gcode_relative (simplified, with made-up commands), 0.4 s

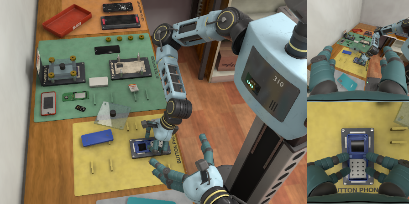R 387 -172 21, 37 -12 -92, -31 -95 0, 31, tips 19 -24 109, 19 23 109, -19 24 109, -19 -24 109. L 468 99 406, -4 -96 -28, -99 0 13, 112, tips 19 66 131, 19 -66 131, -19 -66 131, -19 66 131. Base. Camera 745 418 1087, -33 -55 -76, -88 46 5

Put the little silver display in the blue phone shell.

T1 G91 G1 X-11.4 Y-25.1 Z21.9 A0.0 B0.0 C0.0 S36.0
T1 M100 (thumb) 0.0 -0.9 1.0
T1 M100 (index) 0.0 1.4 0.9
T1 M100 (middle) 0.0 1.6 1.5
T1 M100 (ring) 0.0 -1.2 1.1
